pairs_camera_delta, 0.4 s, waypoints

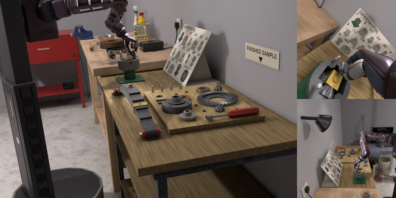R -88 -254 1996, 7 95 30, 97 -13 20, 1, tips 15 30 104, 15 51 105, 5 38 53, -9 36 47, -18 35 43. Base. Camera 514, -7 -95 -31

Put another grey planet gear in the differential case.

position x=+2 y=+13 z=+5 rotation rx=+0.5 ry=-0.4 rz=-0.5 grip=-1 thumb thumb_x=+1 thumb_y=+7 thumb_z=-2 index index_x=+1 index_y=-8 index_z=-3 middle middle_x=+0 middle_y=+0 middle_z=+0 ring ring_x=+0 ring_y=+0 ring_z=+0 little little_x=+0 little_y=+0 little_z=+0 | base forward=+0 left=+1 turn_left=+0.0
